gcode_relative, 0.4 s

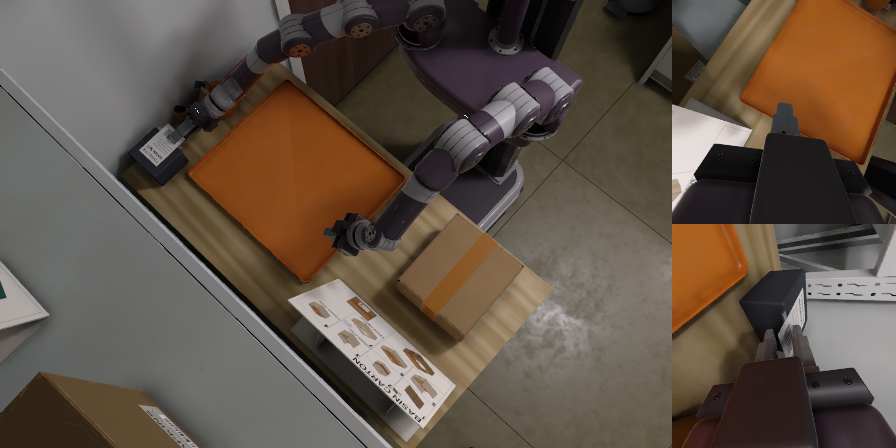R 673 -549 918, 88 -24 -40, 41 -1 91, 25. L 606 3 1031, 21 -60 -77, -94 -34 1, 0. Base. Camera 871 430 2649, -17 -26 -95, -69 72 -7

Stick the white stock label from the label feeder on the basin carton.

T1 G91 G1 X-1.6 Y0.9 Z2.8 A0.0 B0.0 C0.0 S0.2
T2 G91 G1 X-0.2 Y0.6 Z0.0 A0.0 B0.0 C0.0 S0.2
